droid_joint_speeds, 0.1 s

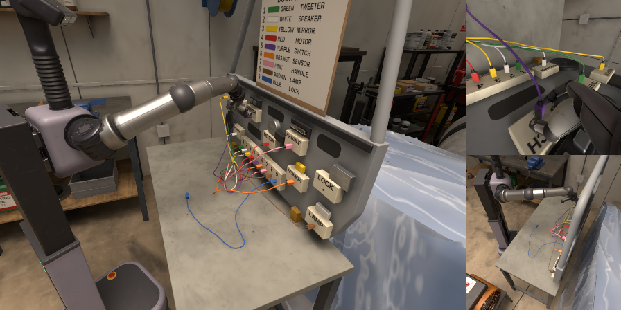R joints 118 29 49 49 -61 -50 -73, 707 -271 297, 46 -58 -67, 41 81 -42, 4, tips 17 26 91, 15 48 92, 5 37 53, -8 36 47. Torso joints 807. Base. Camera -180 -881 673, 69 54 -48, 63 -77 3

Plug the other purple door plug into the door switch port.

[0.35, 0.12, 0.01, 0.57, -0.29, -0.08, 0.46, 0.90, 0.003, -0.012, -0.001, -0.002, 0.012, 0.000, 0.000, 0.000, 0.000, 0.000, 0.000, 0.000, 0.004, 0.003, -0.003, 0.00]
